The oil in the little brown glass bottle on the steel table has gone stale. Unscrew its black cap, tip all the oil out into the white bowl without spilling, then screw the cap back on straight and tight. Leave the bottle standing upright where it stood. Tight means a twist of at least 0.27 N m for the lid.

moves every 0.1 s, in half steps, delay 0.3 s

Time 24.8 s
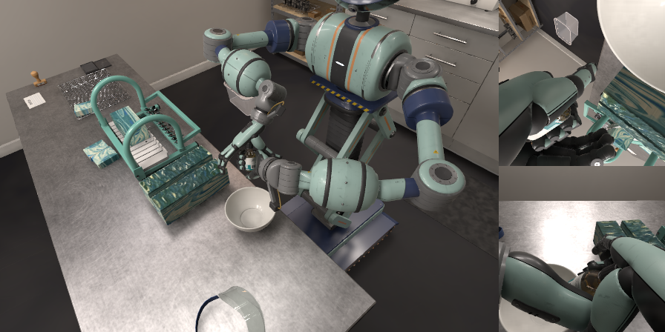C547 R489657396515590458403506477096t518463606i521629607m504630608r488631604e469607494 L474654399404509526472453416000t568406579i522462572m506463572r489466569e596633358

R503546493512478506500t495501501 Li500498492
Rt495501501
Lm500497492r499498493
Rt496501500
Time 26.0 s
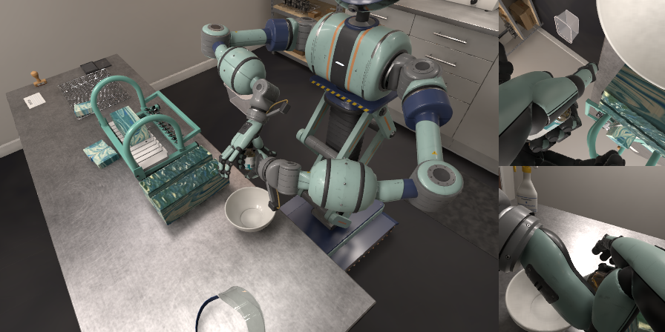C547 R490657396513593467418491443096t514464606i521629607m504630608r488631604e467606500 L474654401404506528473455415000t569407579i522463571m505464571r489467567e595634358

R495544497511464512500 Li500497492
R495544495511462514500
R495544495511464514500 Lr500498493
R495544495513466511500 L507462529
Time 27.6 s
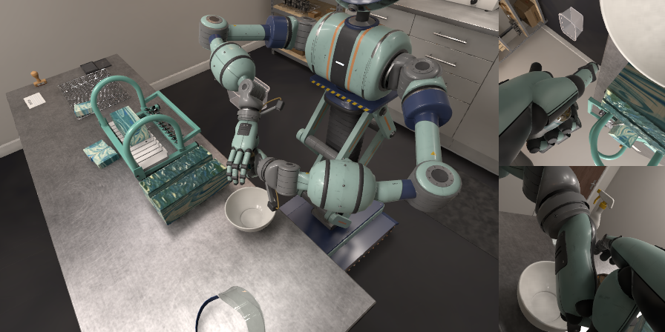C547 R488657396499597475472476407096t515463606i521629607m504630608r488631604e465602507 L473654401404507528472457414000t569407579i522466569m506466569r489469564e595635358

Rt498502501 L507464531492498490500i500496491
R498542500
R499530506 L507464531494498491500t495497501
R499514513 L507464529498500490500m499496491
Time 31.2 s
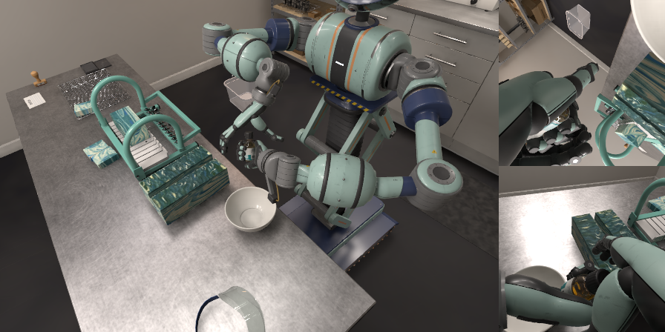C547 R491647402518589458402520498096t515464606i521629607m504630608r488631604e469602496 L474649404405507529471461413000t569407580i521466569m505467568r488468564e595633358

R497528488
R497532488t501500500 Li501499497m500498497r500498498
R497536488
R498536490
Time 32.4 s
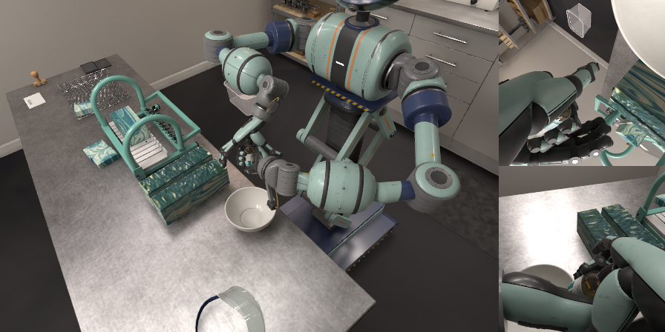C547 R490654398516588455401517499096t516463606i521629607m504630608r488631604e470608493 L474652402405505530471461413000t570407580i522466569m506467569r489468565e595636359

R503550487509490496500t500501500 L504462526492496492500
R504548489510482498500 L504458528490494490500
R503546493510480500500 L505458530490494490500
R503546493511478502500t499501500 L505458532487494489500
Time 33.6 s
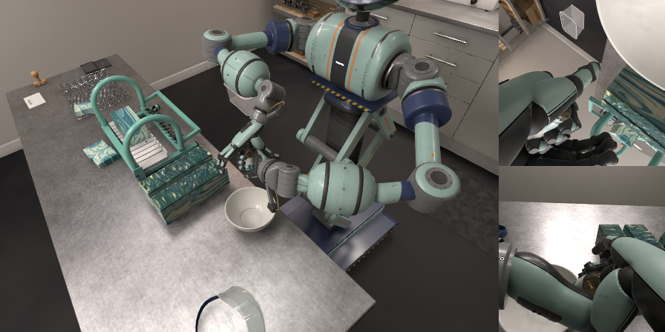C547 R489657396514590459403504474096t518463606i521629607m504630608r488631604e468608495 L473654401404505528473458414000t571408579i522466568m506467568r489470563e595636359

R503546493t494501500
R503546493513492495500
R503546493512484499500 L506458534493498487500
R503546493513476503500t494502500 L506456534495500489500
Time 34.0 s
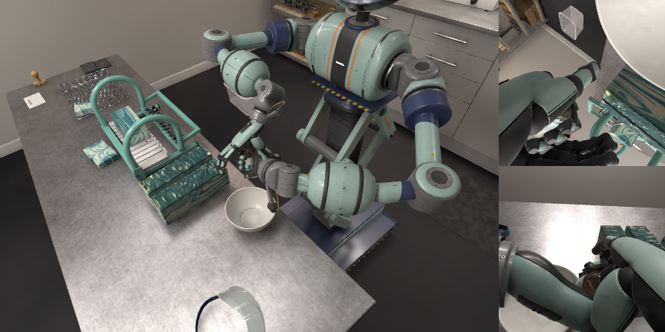C547 R489657396515590459404504474096t517463606i521629607m504630608r488631604e468608496 L473654401404505528473457414000t572408579i522466568m506468568r489470562e595636358

R501546494516470507500
R501546494514466509500 L506456534495500487500
R501546494515462511500
R501546494515462511500 L507460533491498486500
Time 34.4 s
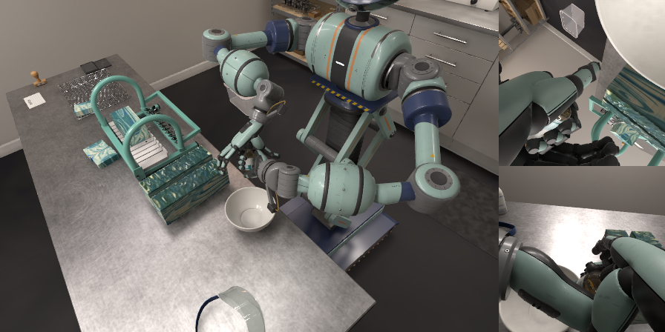C547 R489657396514591461406500465096t515463606i521629607m504630608r488631604e468608497 L473654401404504528473458413000t572408579i522467568m506468568r489470562e595637359

R499548494515462511500
R499548496515462511500t498502502
R497546497515462511500 Lr499497493
R497546497515464511500t500502502e501512494
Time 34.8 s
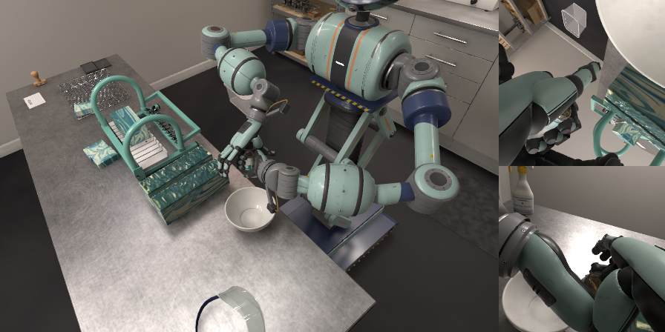C547 R489657396512593466417490444096t513463605i521629607m504630608r488631604e467607500 L473654401404504529472459413000t572408579i522466568m506468567r489470562e595638359

R499548496514468509500t501502501e502514489
R499548496516474507500
R497548497515484503500t501502501
Rt501502502
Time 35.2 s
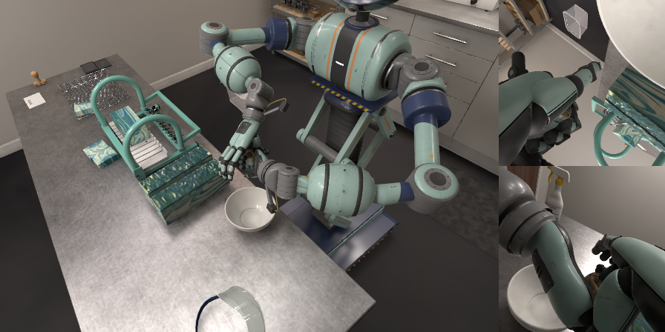C547 R488657396507595470439481423096t512464606i521629607m504630608r488631604e465605505 L474654401405504530471460413000t572408579i522466568m506468568r489470562e595637359

Rt501502502
Rt501502502
R500546498515500495500t500501501i500499502m500498502r500499502
R501530506t501500500i500495505m500495505r500495505
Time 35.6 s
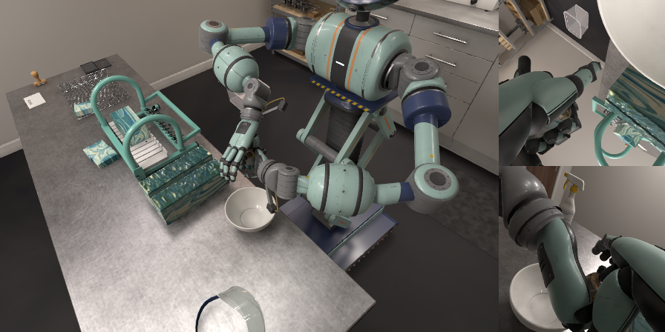C547 R488657396506596471445479420096t514464606i521629607m504630608r488631604e465605505 L473654401405504530471460413000t572408579i522466568m506468568r489470562e595637359

R503510514t500500499i500492507m500492507r500492507 L505460530
R504498520i500489509m500490508r500489508 L504464526492496490500
R505488523t499500500i500489508m500489508r500489508
R505480523i500489507m500489507r500489508 L505480513494494491500
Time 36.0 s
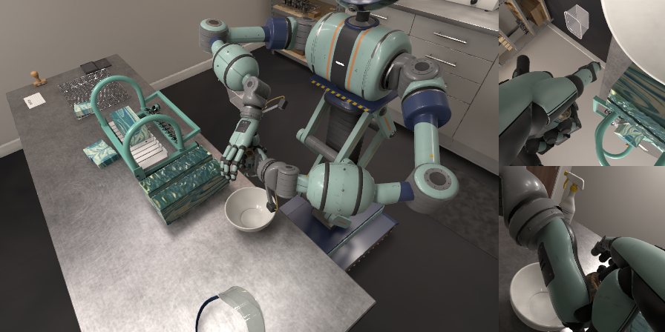C547 R488655398506596473444480419096t516463606i521625611m504625613r488626609e465603507 L473652402405505530471460413000t572408580i522466568m506468567r489470562e594636359

R508468525i500489507m500489507r500489507 L505486505496494493500m500496491
R508450527500500500500i500489506m500489505r500489505
R508438525493502506500i500489504m500489503r500489503 Li501496492
R507434523484504512500i500489502m500489501r500489501 Lm500496492
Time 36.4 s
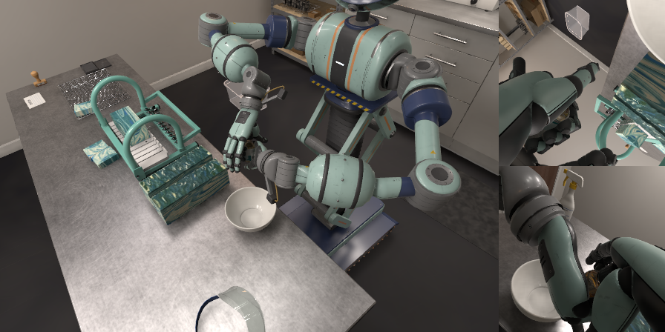C547 R489650403508597476444485419096t515463606i521612621m504612623r488612619e465599510 L474649405404507529471460413000t570407580i521466568m505468567r488470562e594633358

R506434519476508514500i500491501m500489500r500489500 Li501497493m500496493r500498495
R505448513477524507500i500491500m500489500r500490500 L503500503500500500500
R504464507482544494500i500490500m500489500r500490500
R502482502489564478500i500489500m500489500r500489500
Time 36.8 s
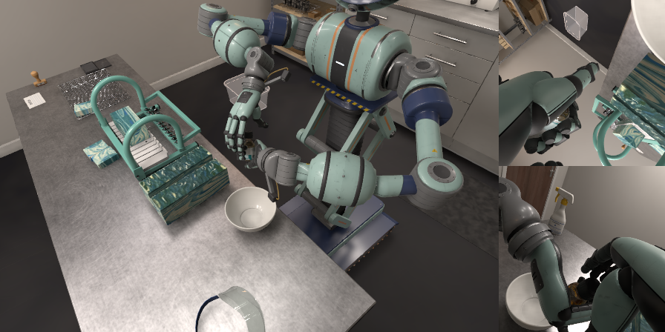C547 R490636407500594465443471423096t515463606i521597625m504597625r488597622e465594516 L474649404404509528471459413000t570407580i522466568m505468567r488470562e594632358

R502492500494580466500i500496500m500495500r500495500e526490424
R502498502497588460500i500496500m500496500r500495500e533492417
R502500502497590460500t500502502i500499500m500499500
R503502503497590458500t500507505i500495500m500498500e540484430
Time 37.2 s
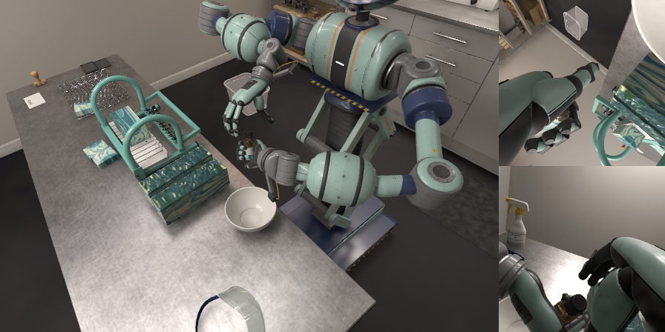C547 R489631408495590458416473453096t515464606i521586626m504585625r488586622e467592511 L474649405404509528471459413000t570407580i522466568m505468567r488470562e594632358

R505502503495588460500t500503503i500498500e547460446
R503498503495588460500t500504505e552454456
R505500503495588460500t500506505e544472459
R503498505495588460500t500508505e536488461 L502496502
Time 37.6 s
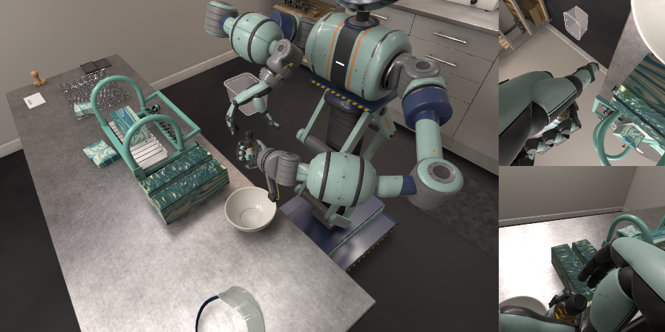C547 R488631408495591458402503519096t515467609i521583626m504583625r488583622e475587495 L474649404404509528471459413000t570407580i522466568m505468567r488470562e594632358

R503498503497586460500e525504464
R503498503495588458500t500504502
R505500503495586458500t500505503
R505502505495588458500t500508505
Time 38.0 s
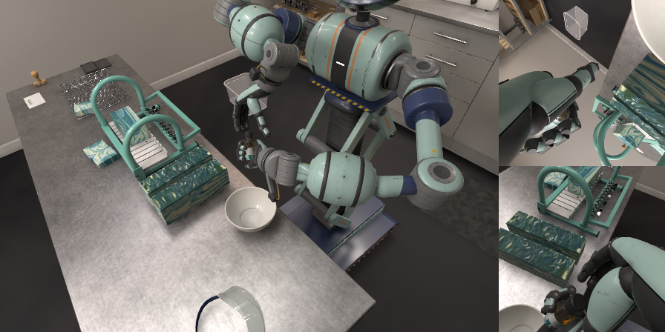C547 R488631408494591458449533579092t515476617i521582625m504583626r488583622e486578487 L474649404404508528471459413000t570407580i522466568m505468567r488470562e594632358

R505500503495588460500t500510505
R505498503495586460500t500509504
R505498503495588460500t500509503
R505498503495588460500t500510502e469534519
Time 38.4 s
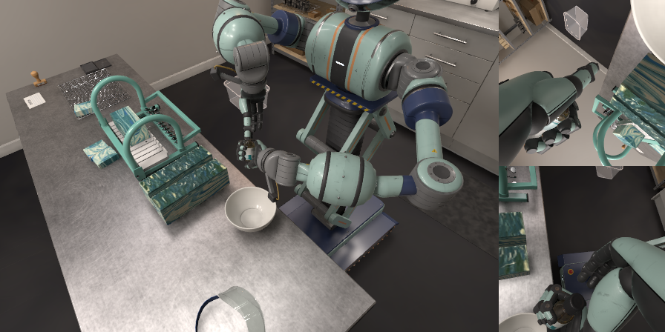C547 R489631408494591458512542590086t515482620i521582625m504583626r488583622e485582485 L474649404404509528471459413000t570407580i522466568m505468567r488470562e594632358

R505498503495586460500t500509501
R504498501495584460500t500508501
R504496499494576464500t500509500
R504496501496556474500t500510500
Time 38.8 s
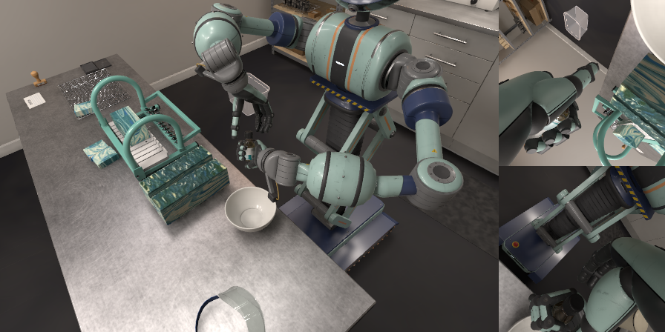C547 R489631408494591458576531557073t515494624i521582625m504583626r488583622e478587490 L474649404404509528471459413000t570407580i522466568m505468567r488470562e594632358

R505498503496536482500t500510500
R506500501498518490500t500503501i500497500m500498500
R504500501t501510500i500493499m500496499
Rt500502500i500501500m500500499
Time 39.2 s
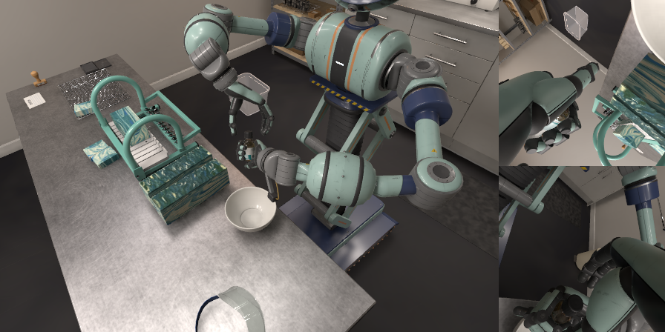C547 R490631408494591459599511510062t515506625i521582625m504583626r488583622e471591501 L474649404404509528471459413000t570407580i522466568m505468567r488470562e594632358

Ri500503500m500502500
Rt500499499i500498500m500499500r500498500
R501500504t500504500i500495500m500496501r500495500
R500504502i500495500m500495500
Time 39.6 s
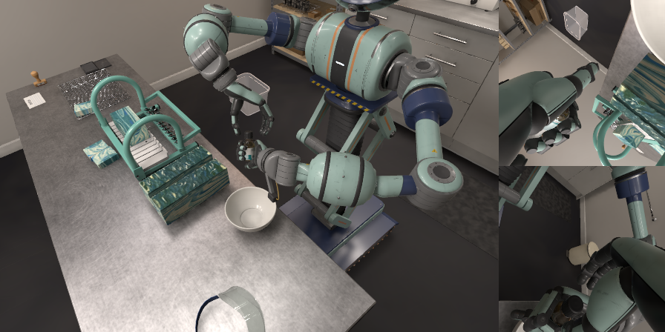C547 R490631407495591459600508505053t515512625i521580625m504581625r488583622e469592503 L474649404404509528471459413000t570407580i522466568m505468567r488470562e594632358

R500506502t500505500i500495500m500495500r500495500
R500504502t500504500i500495500m500495500r500495500
Rt500504500i500495500m500495500r500495500
R503500503t500504500i500495500m500495500r500495500
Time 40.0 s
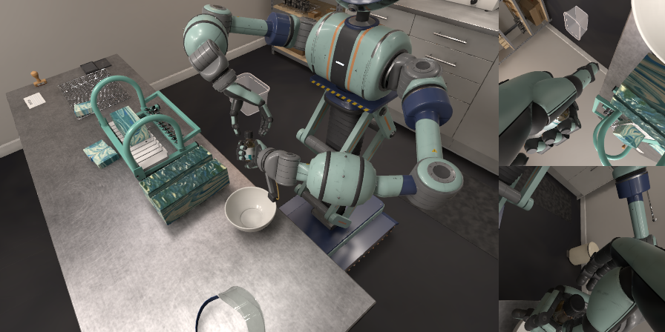C547 R490632407495591458600508506045t515516625i521575625m504577625r488578622e469592503 L474649404404509528471459413000t570407580i522466568m505468567r488470562e594632358

Rt500505500i500495500m500495500r500495500
Rt500505500i500495500m500495500r500495500
Rt500505500i500495500m500495500r500495500
Rt500505500i500495500m500495500r500495500
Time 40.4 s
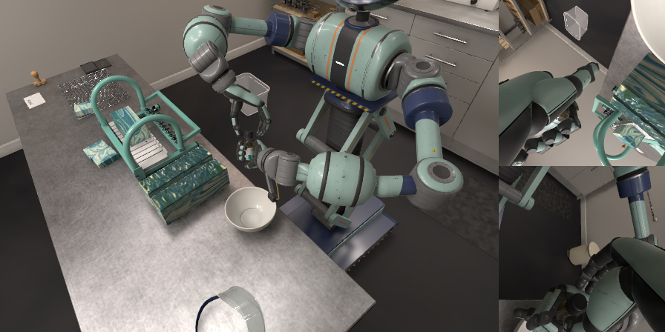C547 R489632408495591458600508506036t515520625i521570625m504571625r488572622e469592504 L474649404404509528471459413000t570407580i522466568m505468567r488470562e594632358

Rt500506500i500495500m500495500r500495500
Rt500506500i500495500m500495500r500495500
Rt499500499i500495500m500495500r500495500
Ri500499500m500495500r500495500
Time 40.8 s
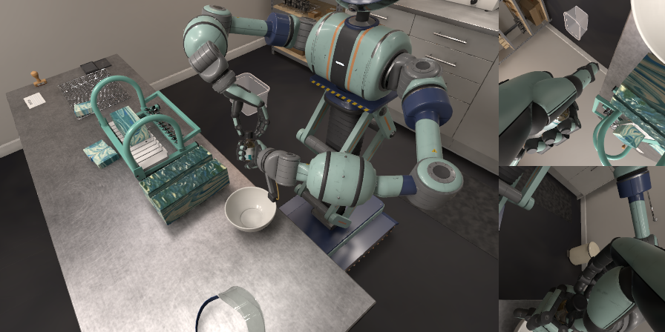C547 R489632407495591458600508506022t516526625i521562625m504564625r488565622e469592504 L474649404404509528471459413000t570407580i522466568m505468567r488470562e594632358

Rm500495500r500495500
Rt500501500m500495500r500495500
Rt500502500i500498500m500500499r500495500
Rt501509499i500495499m500499499
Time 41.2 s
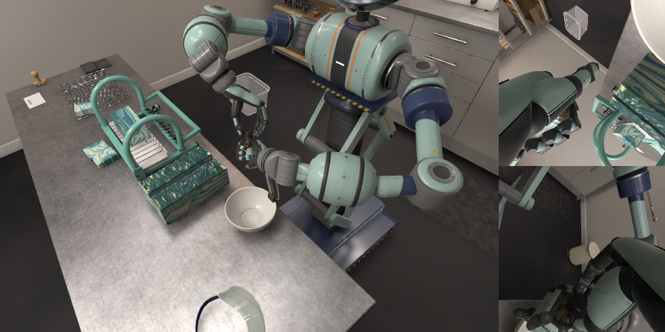C547 R489632408495591458600508506020t515525624i521561626m504559625r488559622e469592504 L474649404404508528471459413000t570407580i522466568m505468567r488470562e594632358

Rt501514496i500492497m500498498
Rt501515496i499492497m500496498
Rt501515496i499490497m500494498r500499500
Rr500498500
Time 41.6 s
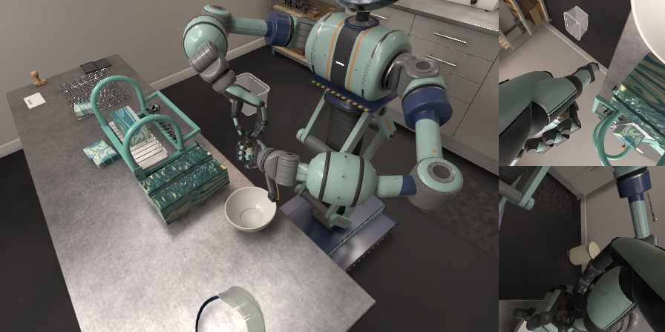C547 R489632408495591458600508506018t515526625i521560626m504558625r488554622e469592504 L474649404404509528471459413000t570407580i522466568m505468567r488470562e594632358

hold
hold
hold
hold
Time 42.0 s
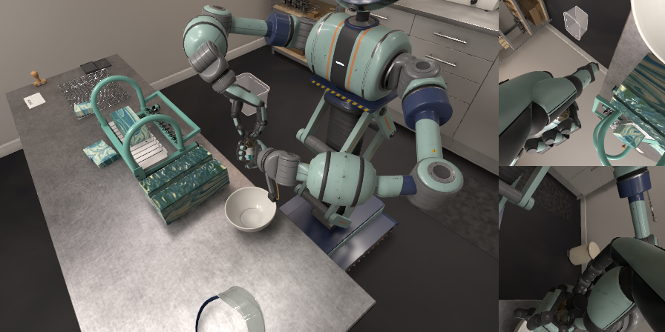C547 R489632408495591458600508506016t515527624i521559626m503557625r488552622e469593504 L474649404404508528471459413000t570407580i522466568m505468567r488470562e594632358

R503498503499490506500
R503498503501474514500
R505498503503454522500
R505500503503436530500
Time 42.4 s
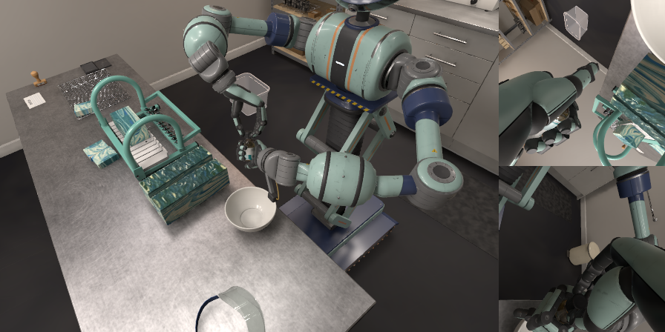C547 R489633408495591458599509507016t515527624i521559626m503557625r488552622e469593504 L474649404404509528471459413000t570407580i522466568m505468567r488470562e594632358

R505500503504426534500t499516496m501497499
R503500505504422538500t499518495i500488496m501496498
R503498505504420538500t500520494i499487495 Li500498498m500498498r501498499
R503500505504420538500t500521494m500495498
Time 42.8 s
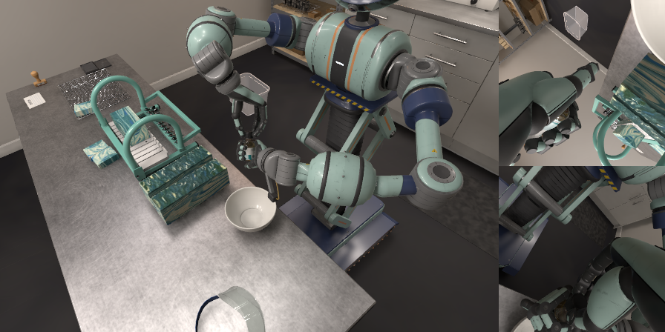C547 R489633408495591458586526544016t516527624i521560626m503556625r488552622e473591496 L474649404404509528471459413000t569407580i522466568m505468567r488470562e594632358

R503500503504420538500i499487495
R503498503504420538500 Li500498497m501498498r500498499
R503498503504420538500 Li501497491m501496491r500498493
R503500503505420540500e527466494 Li500498497m500498498r500498499
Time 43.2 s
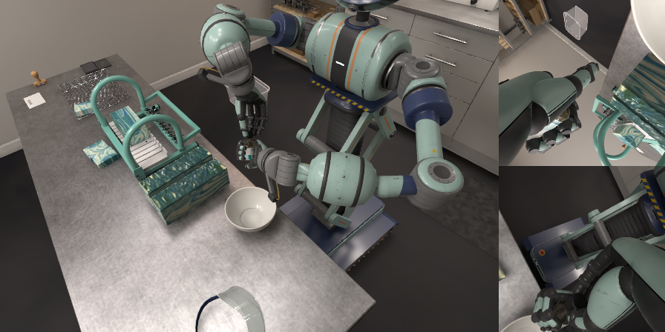C547 R489633408495591458536541584015t515528624i520560626m504556625r488552622e481587486 L474649404404508528471459413000t569407580i521466569m505467568r489469563e594632358

R503500503505420540500 Lm500498497r500498498
R503498503504420538500 Li500498496m500498497r500498498
R500498502504420536500e499486515 Li501499496
R498500500504420536500t500519494i498486495m501494497 Li501497490m500497490r500498493
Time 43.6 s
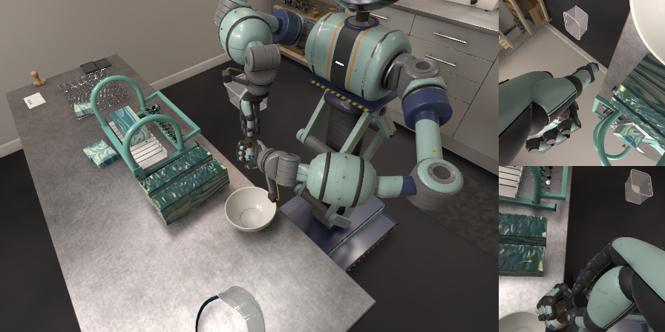C547 R488632408494591458470538587015t515528624i522560626m503557626r488552622e486580485 L474649404404508528471459413000t569407580i521466569m505467568r488469564e595632358

R500500502504420538500 Lr500498491
R502498502504420538500e472508531 Li501497492r500498492
R502498502504420536500 Li500498497m500498497r501498499
R500498500504422536500 Lr501498498
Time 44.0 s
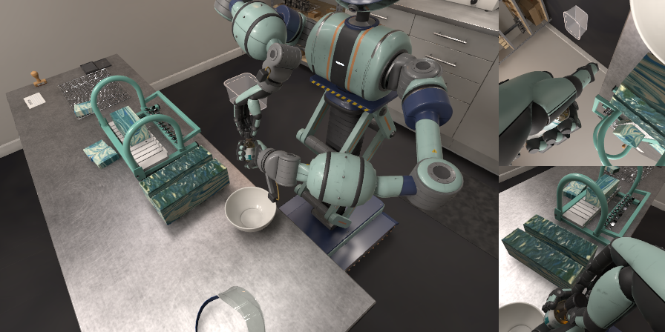C547 R488632408495591458417519552015t515528624i521560626m504557625r488552622e487574490 L474649404404508528471459413000t569407580i522466568m505468567r488469563e594632358

R500498500504422536500 Lr500498498
R500498500504422536500 Li501497492m501496491r500498494
R500498500504420536500 Li501498498m501498498r500498499
R502498500504420536500e466526559 Li500498497m500498497r500498498
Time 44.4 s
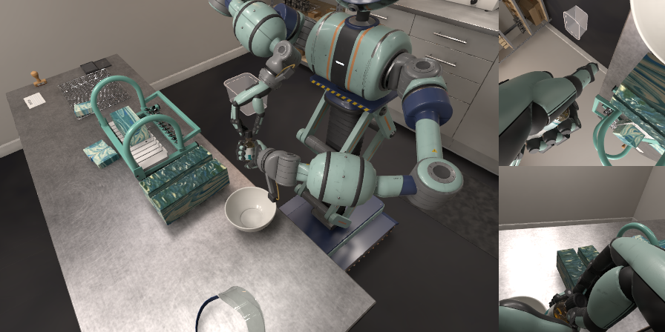C547 R488632408494591458401491494015t515528624i520560626m504557625r488552622e481573500 L474649404404508528471459413000t569407580i521466569m505468568r489469563e594632358

R502498500504422536500
R502496500504422536500
R502496500503430532500t499520494i500486495e479522542 Li501497490m500496490r500498493
R502498500502440526500 Lm500496489r500498491
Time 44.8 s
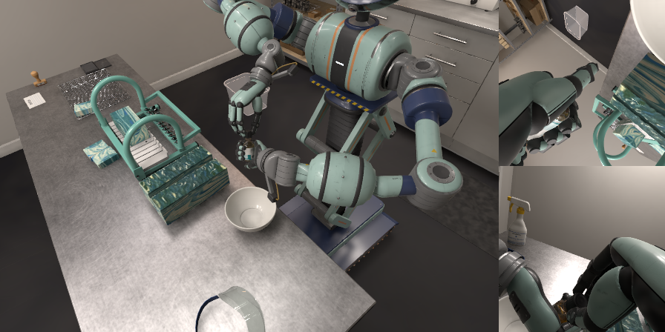C547 R488632408494591459428467439015t515528624i520560626m504557625r488552622e475575513 L474649404404508528471460413000t569407580i521466569m505467568r488469564e594632358

R500498500502456518500
R500498500500474510500
R500498500501488504500
hold
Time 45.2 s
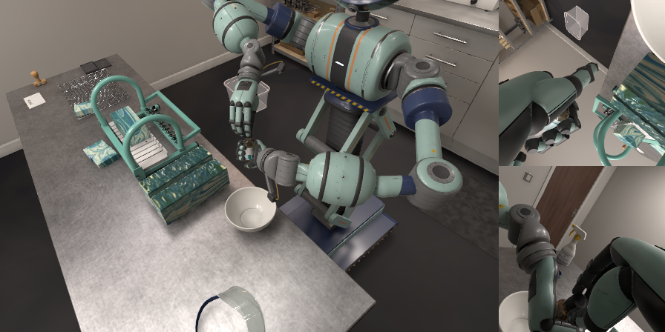C547 R489631407494591458476458413015t514528624i521560626m504557625r488552622e471577525 L474649404404509528471460413000t569407580i521467568m505468567r488470562e594632358

hold
hold
R502500502
R504500501
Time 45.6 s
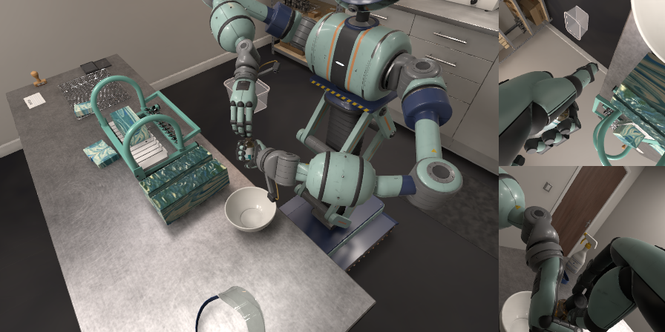C547 R489631407494591458485458411015t514528624i521560626m504557625r488552622e472576526 L474649404404509528471460413000t569407580i521467568m505468566r488470561e594632358

R504500501t501516495i499488495
R504500501500502500500t501513496i499489496m500495498
hold
Rt501514496i500490497 Li501496493m501496492r500497495
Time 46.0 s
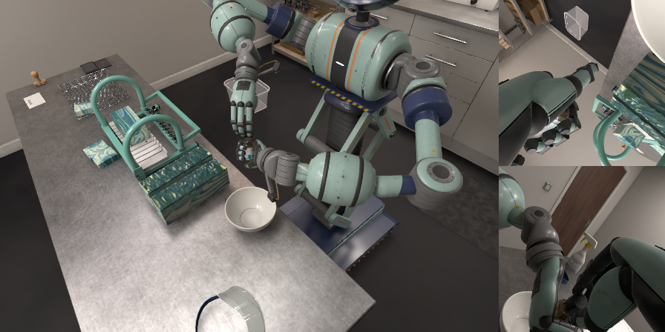C547 R489631407495591458485458411015t514528624i521560626m504557625r488552622e472577526 L474649404404509528471460413000t569407580i521467568m505468566r488470561e594632358

Rm501496498
R503496503
R503490505
R506482509
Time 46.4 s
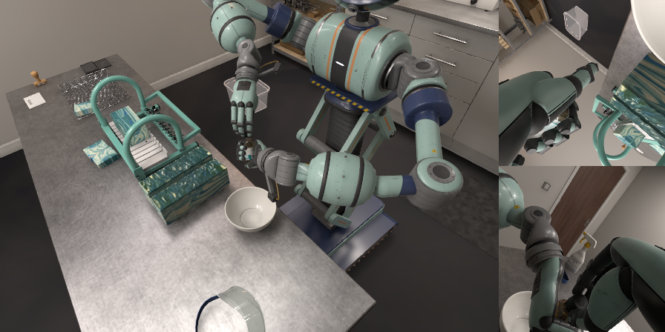C547 R489631407494591458484458411016t514527624i521559626m503557625r488552622e472577526 L474649404404509528471459413000t569407580i522467568m505468566r488470562e594632358

R507476513
R505470515e513480503 L503500497502500498500
R506468517t502515497e515476505 L506504490505498495500
R506466517 L508510480508496492500
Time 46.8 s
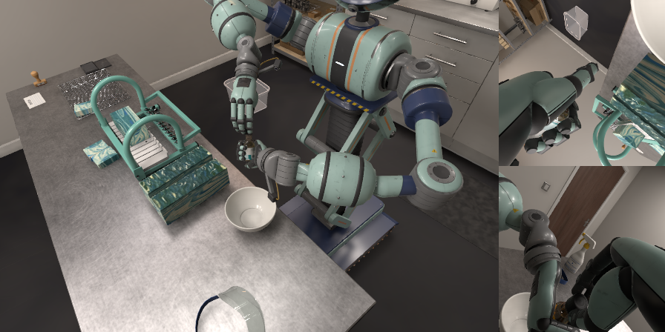C547 R489629408494591458484458411016t513527624i522559626m504557626r488552622e472575527 L474649404404509528471459413000t569407580i522467568m505468566r488470562e594632358

R507468515 L510514471513496487500
R505472513 L512520462520494481500
R505478511t503515496m500495498 L513524456524492478500
R504486509 L514526460524490478500
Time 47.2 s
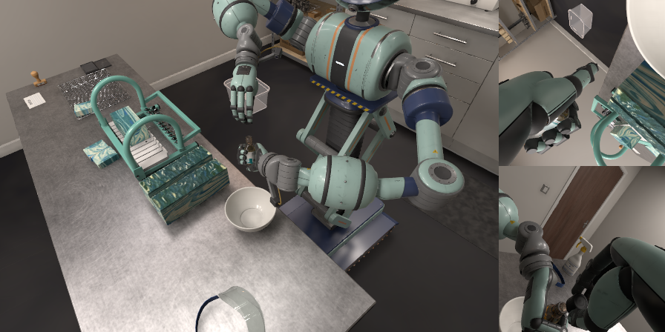C547 R490622412494591458484458411016t514527624i522559626m504557626r488552622e476570532 L475651401404512527471465411000t569407580i522467568m505468566r488470562e595633358

R506492507 L514526464525490476500
R505496505 L516526470525492476500
L517522474525492476500e487506505
L516522480525490476500
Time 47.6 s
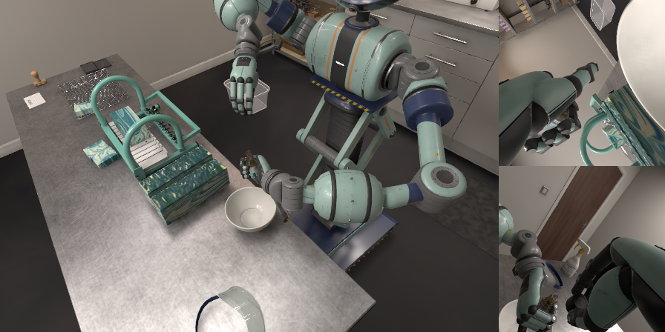C547 R490617413494591458484458411016t514527625i522559626m504557626r488552622e478567535 L477657391406523524473487405000t569407580i522467568m505468566r488470562e597635358

L516520482525490476500i500498498m500498498r501498499
L518522490525492476500
L517518494525492476500i501497492m500496492r500498494
L516518500525490476500
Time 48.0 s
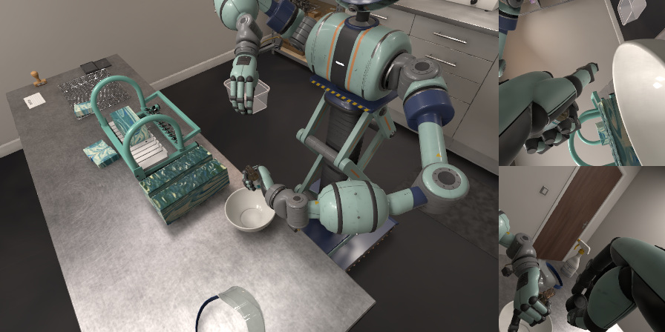C547 R490617414494591458484458411016t515528625i522559626m504557626r488552622e479566535 L481664385411538524480514403000t569407580i522466568m505468567r488470562e600637358

L515518505525490476500
L515518511525492476500
L515516513525492476500
Rt503515496i498489496 L519514512520492471500
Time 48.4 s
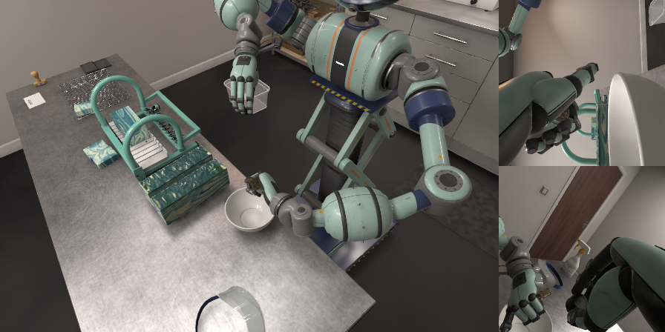C547 R490617414494591458484458411016t515528625i522559626m504557626r488552622e479566535 L484669384416548526490533406000t569407580i522467568m505468567r488470562e601638358

L523516511513492466500
L521512512511494465500i500498498m500498498r501498499
L521512510511496465500
L521508510509496467500
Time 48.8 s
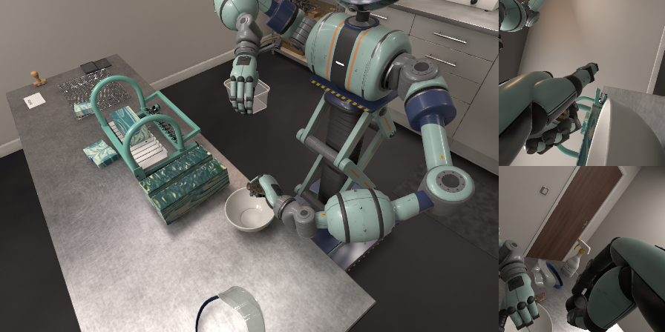C547 R490617414494591458484458411016t515527625i521559626m504557625r488552622e478566535 L488673386426560529505549413000t569407580i522467568m505468566r488470561e603638357

L520506508509496467500i501497492m500496491r500498494
L518506506510496471500r500498493
L516504507508498474500i500498498m500498498r500498499
L514500509507500476500i500498495m501497495r500498496
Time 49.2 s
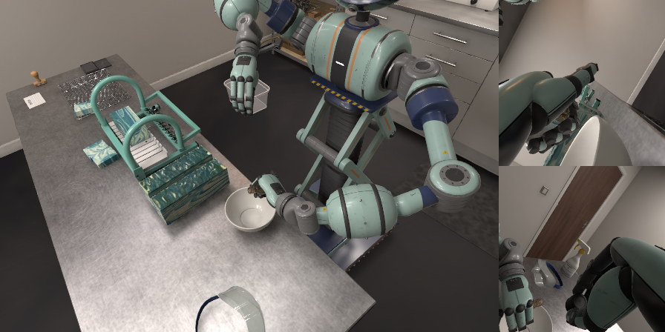C547 R490617414494591458484458411016t516527625i520560626m504556625r488552622e478566535 L492677388442575532522552418000t569406580i521466569m505468568r489470563e604633356

L512498508507500478500i501497492m501496492r500498494
L512496506507500478500
L512496506507500478500
L510494508507500478500
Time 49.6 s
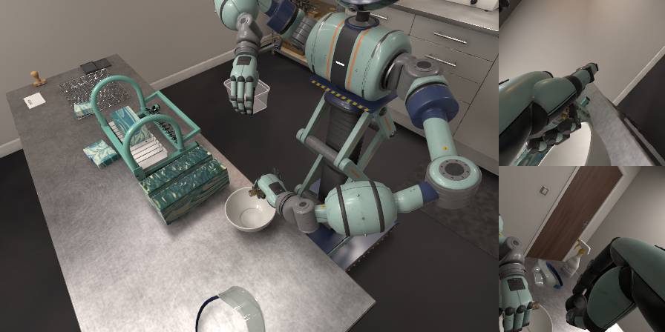C547 R490617414494591458484458411016t516527625i520560626m504556625r488552622e478566535 L496678389458583536534552421000t568406580i521466569m505468568r488470563e602629356

Rt500515496m500497499 L510494508508500480500
L510492506510500479500e465492508
L512492506510500479500e459492507
L509490504510500481500
